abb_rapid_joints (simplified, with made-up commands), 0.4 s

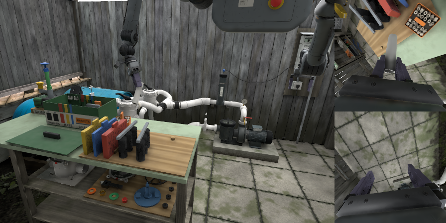R joints 27 2 3 72 -1 -99 -3, 582 -279 1080, 0 0 -100, 0 100 0, 94. L joints -8 112 -83 104 -9 34 49, 6 563 1115, -17 -44 -88, 61 66 -44, 30. Torso joints 710. Base. Camera -935 -58 1373, 85 40 -35, 43 -90 2
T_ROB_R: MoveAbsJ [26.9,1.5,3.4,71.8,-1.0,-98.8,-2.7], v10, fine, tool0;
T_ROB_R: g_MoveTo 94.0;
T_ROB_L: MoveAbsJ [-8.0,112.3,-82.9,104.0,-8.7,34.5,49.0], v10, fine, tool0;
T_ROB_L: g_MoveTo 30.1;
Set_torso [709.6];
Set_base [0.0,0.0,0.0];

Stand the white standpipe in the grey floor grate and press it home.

T_ROB_L: MoveAbsJ [-7.7,111.4,-89.1,98.9,3.0,38.3,34.7], v80, fine, tool0;
T_ROB_L: g_MoveTo 21.9;
Set_base [0.0,0.1,0.0];
